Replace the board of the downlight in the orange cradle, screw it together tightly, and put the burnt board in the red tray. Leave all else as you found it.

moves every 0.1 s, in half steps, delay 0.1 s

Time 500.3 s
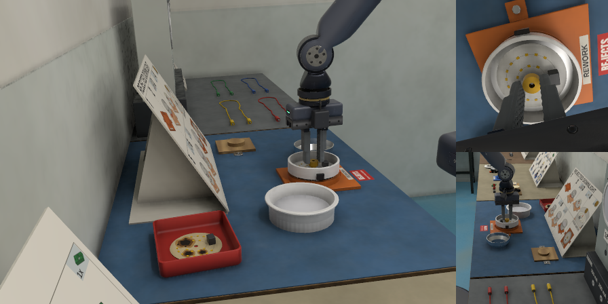C520 R544593477501600500600499510021e592464473

R500498500500614500500
R500500500500614500500
R500500500500612500500
R500500500500612500500
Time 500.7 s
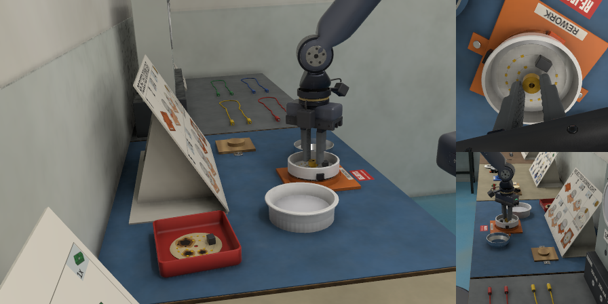C520 R544593477501600500573500432021e591464473

R500500500500614500500
R500498500500588500500
R500498500500542500500
hold
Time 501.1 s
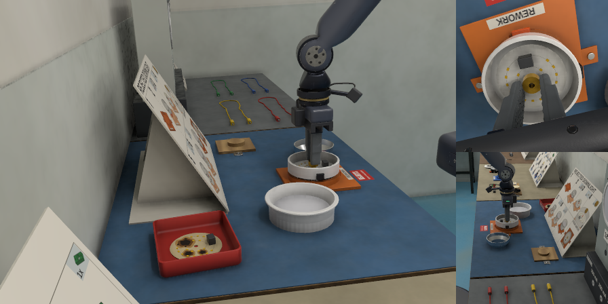C520 R544593477501600500512500401021e591464473

hold
R500498500498500501510
R500500500498500501506
hold
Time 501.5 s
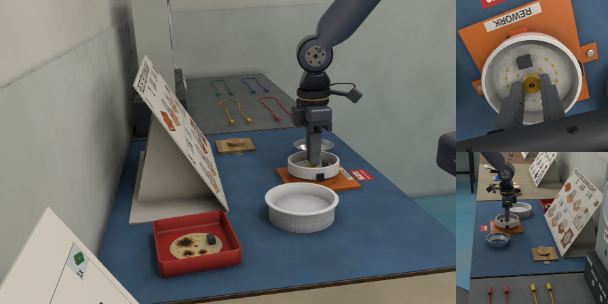C520 R544593477500600500510500401025e591464473

R503500500
R503498500500492500500
R503496500501454502500
R501496502501412502500
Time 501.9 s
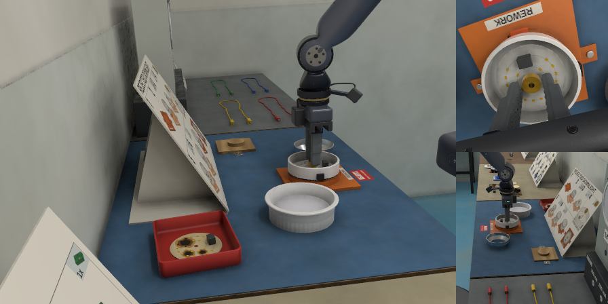C520 R544593477500600500517500401027e591464473

R501496502500390500500
R500498500500388500500
R500500500500386500500
R502500499500388500500
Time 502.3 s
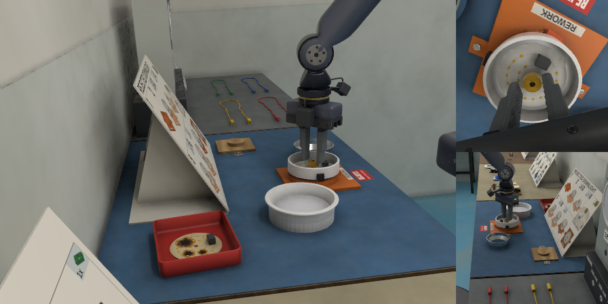C520 R544593477500600500583500444027e592464473

R503498500500388500500
R501498502500388500500
R500500500500388500500
R500500500500388500500
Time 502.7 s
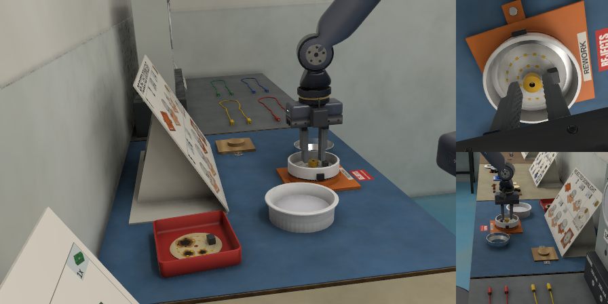C520 R544593477500600500597500525027e592464473

R502500499500388500500
R501498502500386500500
R501498502500386500500
R500500500500386500500
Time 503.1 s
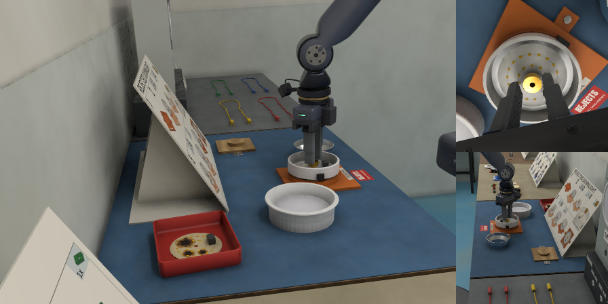C520 R544593477501600500546500589027e592464473

R502500499500388500500
R502500499498388501500
R501498502498388501500
R501498502501388502500
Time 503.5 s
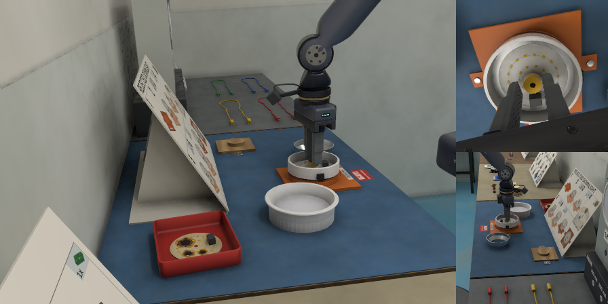C520 R544593477500600500464501593027e592464473

R501498502501386502500
R500500500500386500500
R500500500500388500500
R502500499500386500500
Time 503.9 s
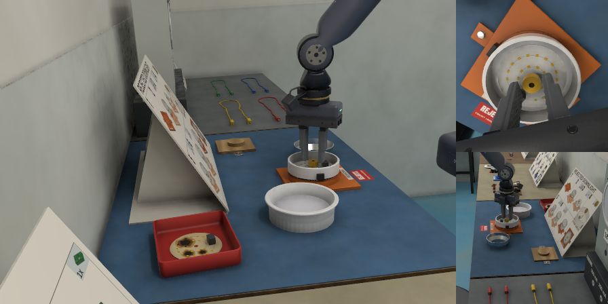C520 R544593477500600500406500535027e592464473

R503498500501388502500
R501498502501388502500
R501500502500388500500
R500500500500388500500
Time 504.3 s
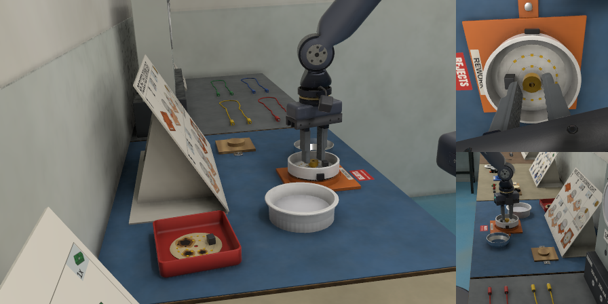C520 R544593477500600500412500453027e592464473

R500500500500388500500
R502502499500396500500
R503502500500436500500
R501500502500476500500
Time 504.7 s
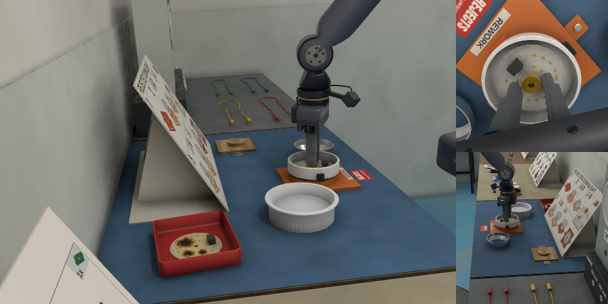C520 R544593477501600500470500405027e592464473

hold
hold
R502500499501502502491
hold
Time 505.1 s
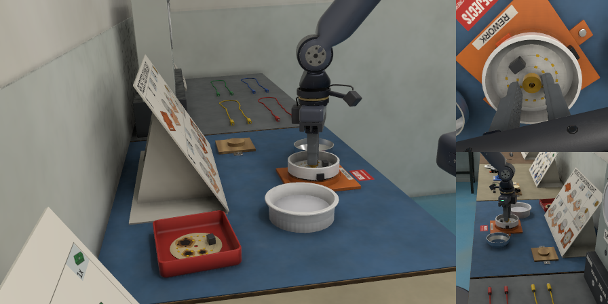C520 R544593477501600500474500403027e591464473

R500498500500500500500
hold
hold
R501498502498500501496
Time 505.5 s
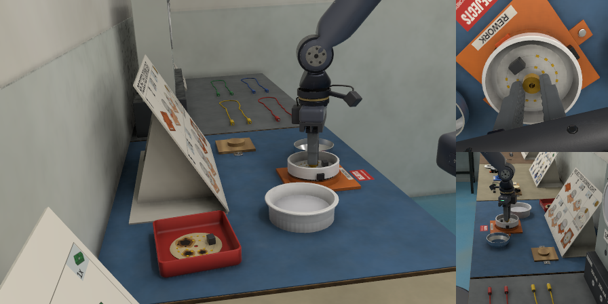C520 R544593477501600500474501403021e591464473

hold
R501498502500500500500
hold
hold
R502500499500546500500
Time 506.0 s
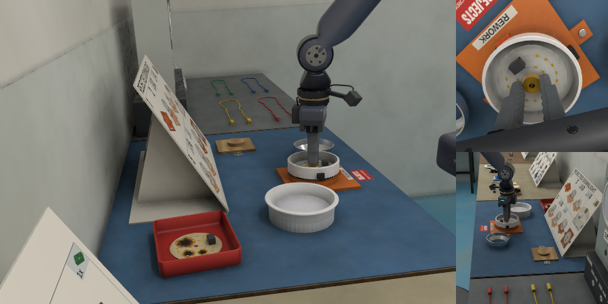C520 R544593477500600500474500403021e592464473

R502500499500594500500
R500498500500612500500
R500498500500614500500
R500498500500614500500
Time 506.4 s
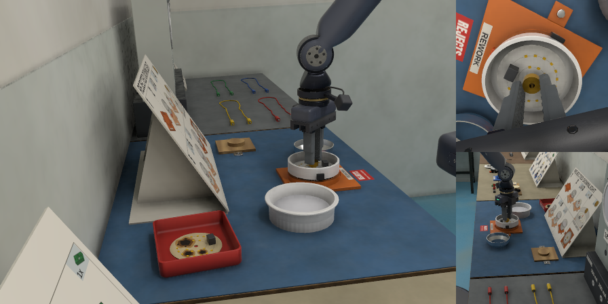C520 R544593477500600500428500431021e592464473

R500498500500612500500
R500498500500612500500
R500498500500614500500
R500498500500612500500
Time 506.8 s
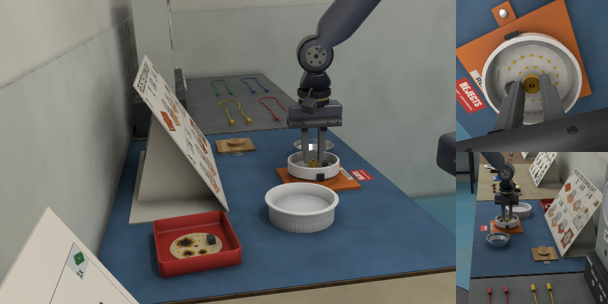C520 R544593477501600500400501509021e591464473

R500498500498612501500
R500498500498612501500
R500498500500612500500
R500500500500614500500
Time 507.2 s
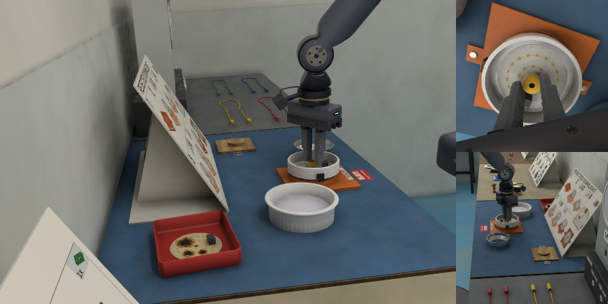C520 R544593477500600500440500580021e592464473

R500500500500612500500
R500500500500612500500
R500500500500614500500
R500500500498612501500
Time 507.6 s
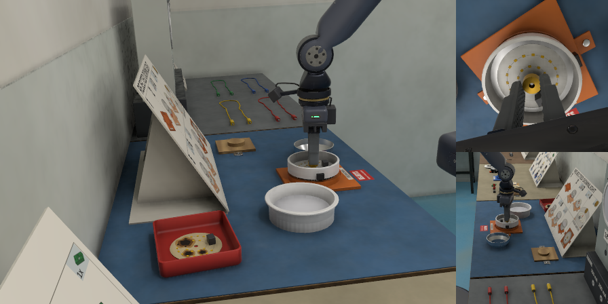C520 R544593477501600500521499598021e591464473

R500498500498612501500
R500498500500612500500
R500498500500612500500
R500498500500612500500
